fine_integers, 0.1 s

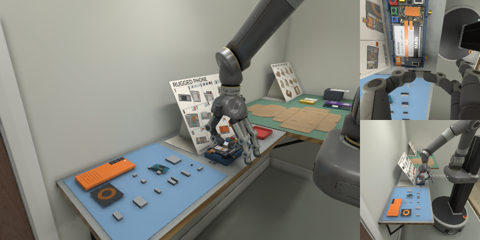R 419 89 873, 1 -1 -100, -100 6 -1, 16, tips 0 -22 158, 30 94 177, 0 18 160, -30 95 176. Base. Camera 131 664 1183, 61 -72 -33, -76 -65 -1
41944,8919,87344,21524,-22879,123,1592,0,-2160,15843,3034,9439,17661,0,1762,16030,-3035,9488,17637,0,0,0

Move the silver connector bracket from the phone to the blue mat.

41341,13503,85804,21567,-22877,47,144,0,-1502,15485,3034,9536,17636,0,869,15529,-3034,9523,17601,22,1,0
